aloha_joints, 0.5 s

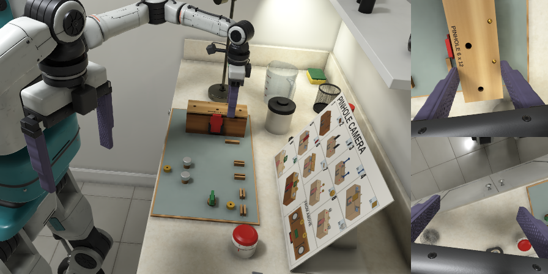R joints 131 48 -87 113 -49 108 -90, 312 -195 332, 0 0 -100, 29 96 0, 128. L joints 102 62 -103 82 96 -89 30, 499 428 105, 0 0 -100, -19 98 0, 68. Torso joints 362. Base. Camera 612 -649 789, -14 78 -60, 97 23 8
[1.786, 1.086, -1.792, 1.430, 1.673, -1.557, 0.522, 0.53, 2.295, 0.842, -1.516, 1.978, -0.860, 1.890, -1.576, 1.00, 0.362, 0.000, 0.000, 0.000]

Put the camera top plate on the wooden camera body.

[1.773, 1.088, -1.793, 1.431, 1.669, -1.543, 0.522, 0.46, 2.295, 0.842, -1.516, 1.979, -0.860, 1.890, -1.576, 1.00, 0.362, 0.000, 0.000, 0.000]
